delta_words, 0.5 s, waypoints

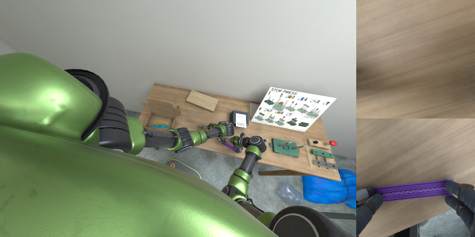R 395 898 203, 1 100 -1, 81 -1 -59, 90, tips 0 -56 145, 12 51 147, -12 51 147. L 253 924 309, 0 100 1, -80 -1 60, 126, tips 0 103 127, 12 -106 125, -12 -106 126. Base. Camera 919, 0 90 44, 100 0 0

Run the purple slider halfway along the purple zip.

R down 1 tipaway 0 close 6t500506501i500500500m500500500 L left 2 down 2 tipleft 1t500500500i500506504m500506504 B500500500
